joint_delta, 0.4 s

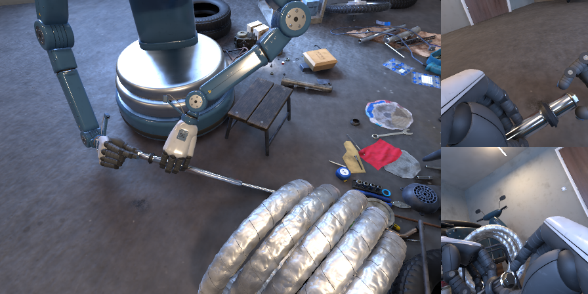R joints -5 24 -34 52 1 69 65, 468 -174 160, 36 90 -23, 75 -14 64, 19, tips 21 39 177, 21 95 178, 9 63 104, -14 57 94, -30 55 84. L joints 31 29 -91 90 -11 -32 95, 505 -57 134, -6 -37 -93, -94 32 -7, 23, tips 21 -44 177, 29 -88 178, 5 -88 177, -18 -88 173, -40 -87 155. Torso joints 22. Camera 1190 78 1002, -64 8 -77, 15 99 -3

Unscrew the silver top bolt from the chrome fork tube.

R391554520733636154670499t500500500i500499500m500499502r500500499l500500500 L501501500503502496500485t504473492i500511497m501510496r500503499l500500500
